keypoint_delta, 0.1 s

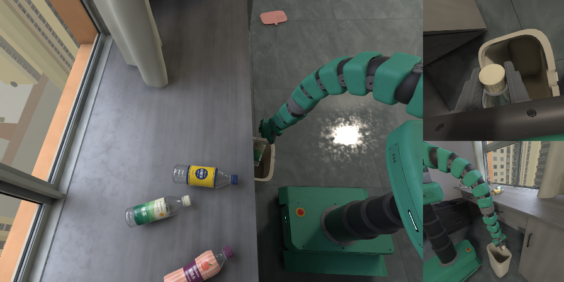R 221 1122 588, -21 94 26, 93 27 -25, 30. Camera 1576, -5 90 43, 100 5 0

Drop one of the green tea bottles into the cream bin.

R500499500462490510537511490
